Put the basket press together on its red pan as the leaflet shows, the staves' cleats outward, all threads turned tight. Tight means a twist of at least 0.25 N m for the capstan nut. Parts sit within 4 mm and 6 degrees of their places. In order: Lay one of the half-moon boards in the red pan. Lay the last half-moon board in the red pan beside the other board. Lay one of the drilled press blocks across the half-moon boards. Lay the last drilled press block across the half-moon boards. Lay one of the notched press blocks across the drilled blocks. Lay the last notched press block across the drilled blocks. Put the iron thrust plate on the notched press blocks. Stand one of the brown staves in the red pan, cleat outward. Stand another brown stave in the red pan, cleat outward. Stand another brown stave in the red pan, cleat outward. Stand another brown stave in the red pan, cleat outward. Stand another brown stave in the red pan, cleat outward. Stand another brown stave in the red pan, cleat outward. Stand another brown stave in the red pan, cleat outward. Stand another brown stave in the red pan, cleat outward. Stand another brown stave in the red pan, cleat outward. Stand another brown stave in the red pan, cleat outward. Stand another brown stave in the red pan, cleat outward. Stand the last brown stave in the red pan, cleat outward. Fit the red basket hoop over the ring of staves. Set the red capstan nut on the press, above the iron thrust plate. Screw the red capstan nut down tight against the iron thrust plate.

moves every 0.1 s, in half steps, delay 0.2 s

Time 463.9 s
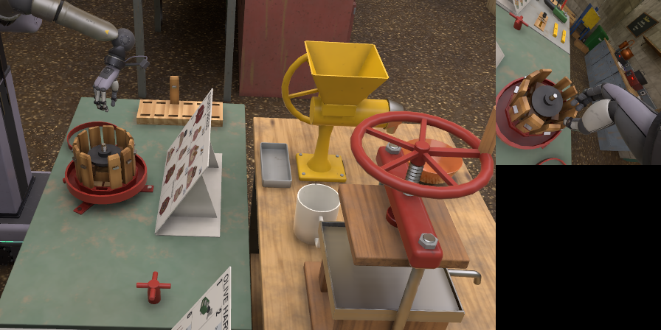C537 R409741637503600495450497413022t513522605i520557606m505557605r492534555e351667654

R556506665500466492500e556486570
R556504665499466490500e556490576
R556504665499466490500e557494583
R555506667499466490500e554500589
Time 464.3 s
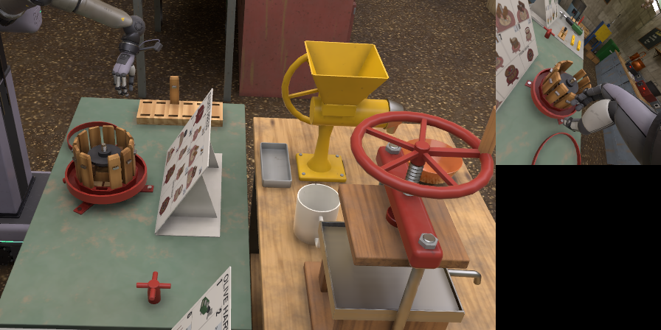C537 R419742664508600495467498406023t513521605i520558606m505557605r492534555e361665666

R555508667500466492500e554508594
R555512667500466492500e551516600
R553516665502470493500e549524604
R552522664502472493500e546534610
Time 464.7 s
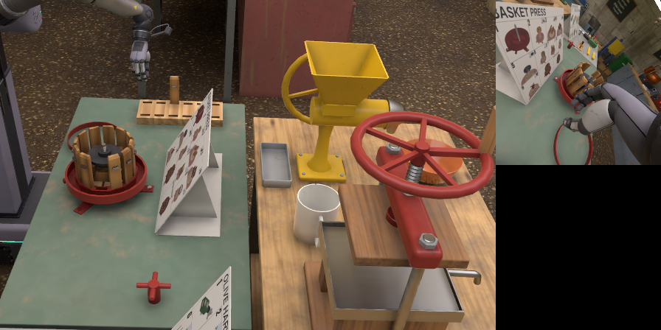C537 R429744690514599497485499401023t513521605i520558606m505557605r492534555e370665681

R552532664502476493500e541548617
R551544659502480493500e537566621
R547560652503484494500
R542572638502488496500
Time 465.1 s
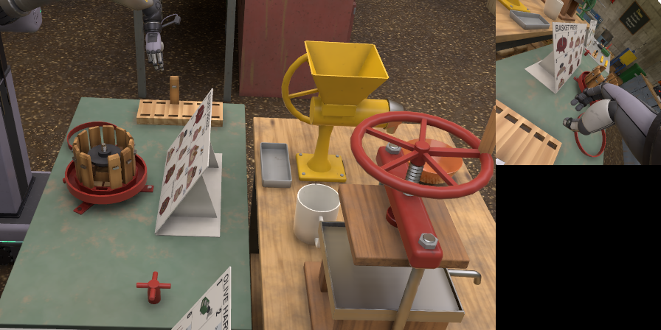C537 R439749717517598499499499400023t513521605i520558606m505557605r492534555e378673700

R528584599
R516586559500496497500
R505564523
R501534504
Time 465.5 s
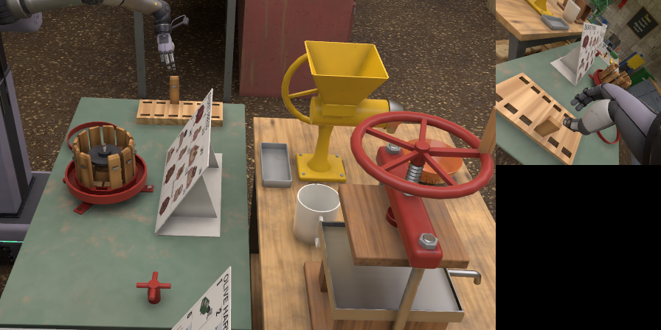C537 R444762735518598501504500400024t513521605i520558606m505557605r492534555e380688717

hold
hold
hold
hold
